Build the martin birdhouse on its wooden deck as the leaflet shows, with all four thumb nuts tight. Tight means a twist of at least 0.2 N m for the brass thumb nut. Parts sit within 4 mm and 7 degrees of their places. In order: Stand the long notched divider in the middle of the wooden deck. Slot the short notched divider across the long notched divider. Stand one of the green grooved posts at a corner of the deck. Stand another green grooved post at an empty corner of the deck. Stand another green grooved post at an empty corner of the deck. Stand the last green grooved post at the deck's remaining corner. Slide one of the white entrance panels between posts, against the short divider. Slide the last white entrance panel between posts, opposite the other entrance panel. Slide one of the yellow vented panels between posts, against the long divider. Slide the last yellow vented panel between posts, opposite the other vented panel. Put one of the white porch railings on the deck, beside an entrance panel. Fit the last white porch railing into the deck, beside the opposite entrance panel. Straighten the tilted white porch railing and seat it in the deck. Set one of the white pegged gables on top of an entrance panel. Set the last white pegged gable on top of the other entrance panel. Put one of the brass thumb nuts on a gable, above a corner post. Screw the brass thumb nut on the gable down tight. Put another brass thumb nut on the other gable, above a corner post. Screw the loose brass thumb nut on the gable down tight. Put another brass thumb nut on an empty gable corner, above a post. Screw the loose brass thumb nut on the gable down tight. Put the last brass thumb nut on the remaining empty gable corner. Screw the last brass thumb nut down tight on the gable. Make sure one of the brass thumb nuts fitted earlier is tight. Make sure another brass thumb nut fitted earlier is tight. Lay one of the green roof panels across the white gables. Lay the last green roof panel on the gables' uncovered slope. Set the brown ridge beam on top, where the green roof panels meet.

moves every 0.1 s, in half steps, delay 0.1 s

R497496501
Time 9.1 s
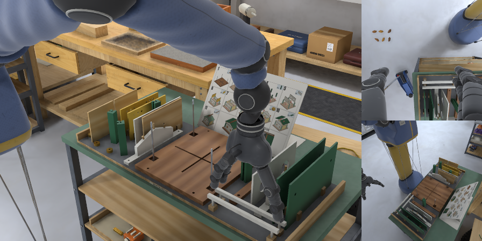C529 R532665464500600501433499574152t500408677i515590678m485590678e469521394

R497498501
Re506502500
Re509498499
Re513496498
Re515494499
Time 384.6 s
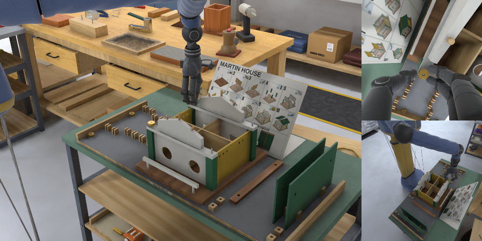C529 R505689650501600499478499403021t500478676i515522678m485522678e505553553

R496496501500500500500m500501500
R498498499500554500500t500500499i500499499m500499499
R501498498500588500500t500504498i500496498m500495498
R501498498500600500500t500510496i500493497m500490497e503538486
R499496497500600500500t500512495i500491496m500489496
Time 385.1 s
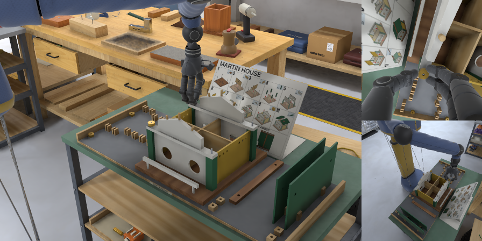C529 R505689649500600499434499425015t500482676i515519678m485520678e506558550

R497496497501598498500
R497496497501598498500t500509497i500493498m500491498e503532486
R497494497500596500500t500503499i500498500m500497500
R497494497500590500500t500499500i500502500m500501500
R496496499500530500500t500498500i500503500m500503500
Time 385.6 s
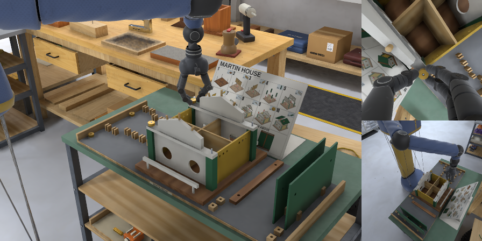C529 R506688648500600500400500507015t500481676i515519678m485520678e507566545

R497496503500452500500t500497500i500504500m500504500
R496496505498410499500m500503500e495474521
R494498504498402499500
R497496503500402500500t500498500m500499500e495468520
R497496503500402500500t500498500m500499500
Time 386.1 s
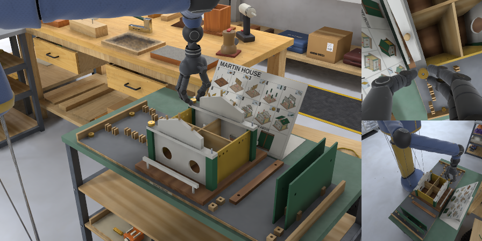C529 R505689649500600499420500440022t500478676i515522678m485524678e506560549

R495496502500402500500t500498500
R493498502500400500500
R495496502500420500500t500504501i500495500m500495500
R496496501500456500500t500504501e496488511
R497496501502482501500m500495500
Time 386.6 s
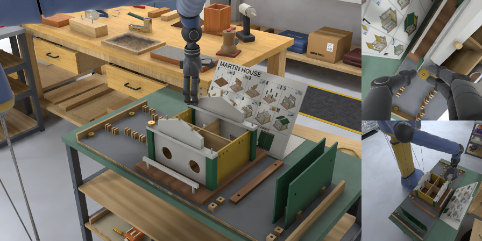C529 R505689650501600499484499401019t500479677i515521678m485521678e505553553

Rt500500499i500499499m500499499
R498498499500500500500t500504498i500495498m500495498
Rt500509496i500492497m500492497
Rt500511495i500490496m500490496
R497496501500524500500t500510495m500489496
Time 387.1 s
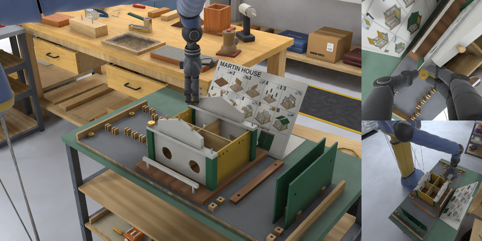C529 R505689650501600499487499401014t500482675i515519678m485520678e505552553

R498496499500564500500t500511496i500489497m500488496
R499496497501592498500e506534489
R499496497501602498500i500490497
R499496497500602500500
R499496497500598500500t500512495
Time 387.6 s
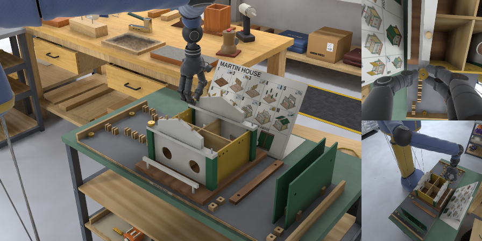C529 R505689649500600500419500441013t500482676i515518678m485519678e506560548

R499496497500596500500t500508497i500494498m500492498e501532490
R497496497500596500500t500502499i500498499m500498499
R497496497500586500500t500499500i500501500m500501500
R496496499500522500500t500498500i500502500m500502500
R497496501500446500500t500497500i500503500m500503500e498484518
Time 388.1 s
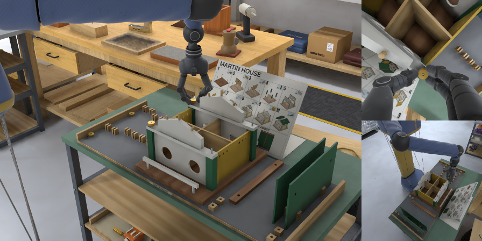C529 R505689648500600500400500505017t500480676i515519678m485520678e507567545

R496496505498410499500
R496498505500402500500
R497498503500402500500
R495498502500402500500e495472521
R495496502500402500500t500499500i500501500
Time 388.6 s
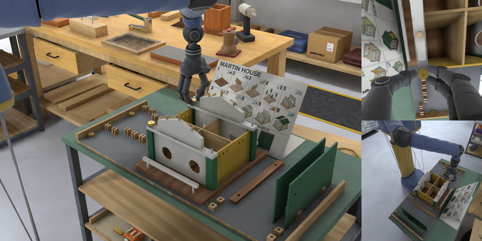C529 R505689650500600499435499424022t500478676i515522678m485523678e505558550

R495496502500400500500t500499501m500499500
R495494502502422501500t500503501m500495500e495474513
R496496501500460500500
R498496499501512498500t500501500i500499500m500499500
R499498497501564498500t500502498i500496499m500497498
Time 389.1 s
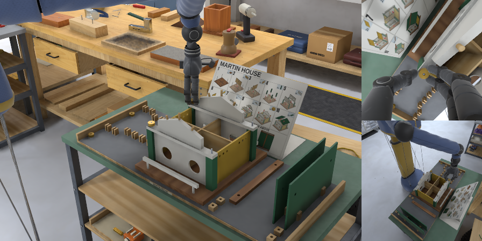C529 R505689650501600499478499402019t500480677i515523678m485521679e505553552

R501498498500592500500t500507497i500492498m500493497
R501498498500600500500t500514494i500487496m500488495
R499498497500600500500m500488496e502532488
R497496497500598500500t500511496i500491497
R497496497501596498500t500507497i500495498m500493498
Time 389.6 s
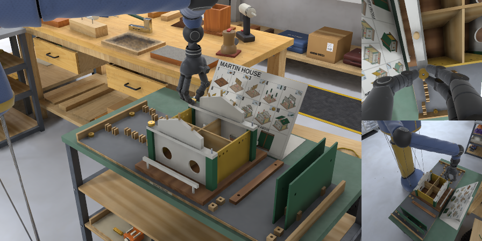C529 R505689649500600500409500459014t500482675i515518677m485519677e506562548

R498496495501596498500t500502500i500499500m500499500
R498496495500582500500t500499500i500501500m500502500
R496498499500514500500t500498500i500503500m500503500
R497498503500440500500e497482520
R496496505498408499500
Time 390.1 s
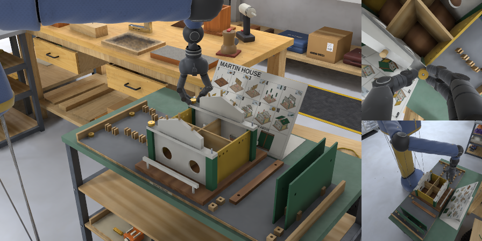C529 R505689649500600500401500488019t500479676i515521677m485522678e506565546

R496496505500402500500
R497496503500402500500
R495496502500402500500e495468521
R494496504500402500500t500499500
R495496502500402500500t500499501i500502501m500499500
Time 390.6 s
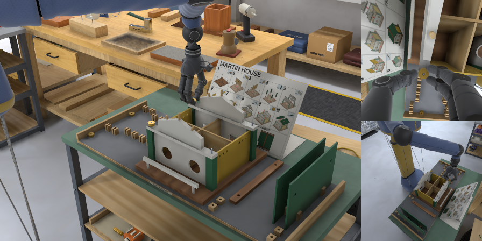C529 R505689650501600499452500413020t500479676i515522677m485522678e505556551

R496496501500426500500t500502501m500496500
R496496501500462500500
R496498501500486500500t500501500i500498500m500499500
R498498499t500504497i500494498m500496498
Rt500508496i500492497m500493497
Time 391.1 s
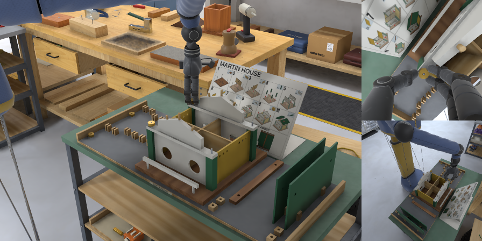C529 R505689650501600499487499401017t500481676i515522678m485520678e505553553

Rt500505498i500495498m500496498
Rt500505498i500495498m500495498
R498496499500530500500t500507498i500494499m500493498
R500496500500570500500t500509497i500493498m500492498
R501496498501592498500t500510496i500493498m500491497e504534489
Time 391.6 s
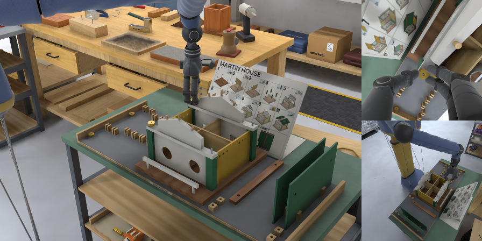C529 R505689650500600499462499408014t500482675i515520677m485519677e505556551

R499496497501598498500t500511496i500491497m500490497
R499496497500598500500m500489497
R498496495500596500500e503532492
R498496495500596500500t500507497i500494498m500494498
R498496495500596500500t500502499i500499499m500499499
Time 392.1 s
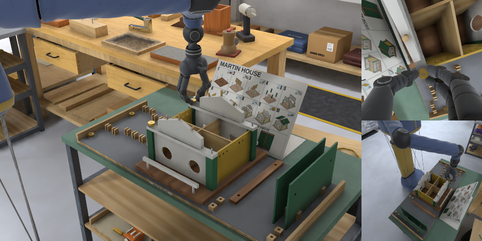C529 R505689649500600500403500476014t500482675i515519677m485519678e506564547

R498496495500582500500t500499500i500502500m500502500
R496496499498514499500t500498500i500503500m500503500
R495496502498440499500e495480520
R496496505500408500500
R496498505500402500500i500499500
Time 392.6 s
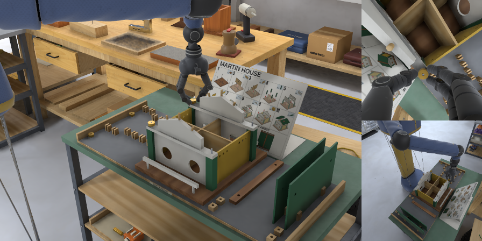C529 R506689649500600499408500461020t500479676i515522677m485522678e506563547

R497498503500402500500i500499500m500499500
R495498502500402500500t500499500e495470521
R495496502500402500500i500501500m500500499
R495496502500402500500t500498501i500501501m500500501
R495496502502424501500t500503501i500497501m500496501
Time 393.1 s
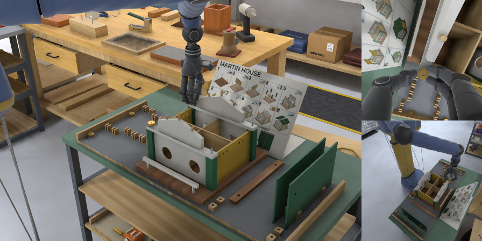C529 R505689650501600499476499403021t500478676i515522678m485522678e505555552

R496496501502460501500m500497501
R498496499500512500500i500495500m500500499
R500496500500564500500t500501499i500499499m500498499e503522497
R501498498501592498500t500506497i500496498m500494498
R499496497501598498500t500511495i500493497m500489497
